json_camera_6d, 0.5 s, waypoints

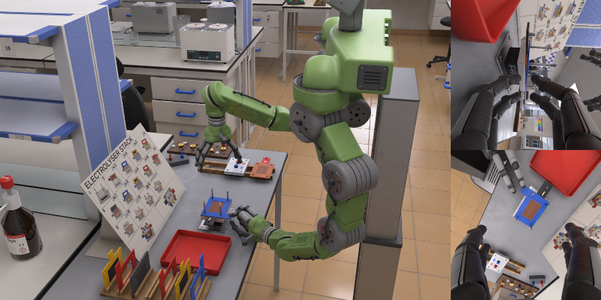R -24 41 1696, 3 88 48, -95 18 -27, 126, tips 18 -74 147, 18 74 147, -18 74 147, -18 -74 146. L 38 237 1705, -66 -28 69, -9 -89 -45, 15, tips 18 15 147, 18 -16 146, -18 -15 146, -18 15 146. Base. Camera 1076, -4 -88 -48
{"right": {"position": [-0.024, 0.041, 1.696], "rotation": [0.318, 0.444, -0.838, -0.948, 0.178, -0.265], "gripper": 0.126, "thumb": [0.018, -0.074, 0.147], "index": [0.018, 0.074, 0.147], "middle": [-0.018, 0.074, 0.147], "ring": [-0.018, -0.074, 0.146]}, "left": {"position": [0.038, 0.237, 1.705], "rotation": [-0.742, 0.365, -0.562, -0.094, -0.887, -0.452], "gripper": 0.015, "thumb": [0.018, 0.015, 0.147], "index": [0.018, -0.016, 0.146], "middle": [-0.018, -0.015, 0.146], "ring": [-0.018, 0.015, 0.146]}, "base": [0.000, 0.000, 0.000]}

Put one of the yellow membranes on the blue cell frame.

{"right": {"position": [-0.024, 0.042, 1.697], "rotation": [0.312, 0.446, -0.839, -0.950, 0.174, -0.261], "gripper": 0.126, "thumb": [0.018, -0.074, 0.147], "index": [0.018, 0.074, 0.147], "middle": [-0.018, 0.074, 0.147], "ring": [-0.018, -0.074, 0.146]}, "left": {"position": [0.026, 0.239, 1.651], "rotation": [-0.496, 0.767, -0.408, -0.324, -0.599, -0.732], "gripper": 0.015, "thumb": [0.018, 0.015, 0.147], "index": [0.018, -0.016, 0.146], "middle": [-0.018, -0.014, 0.146], "ring": [-0.018, 0.014, 0.146]}, "base": [0.000, 0.001, 0.000]}
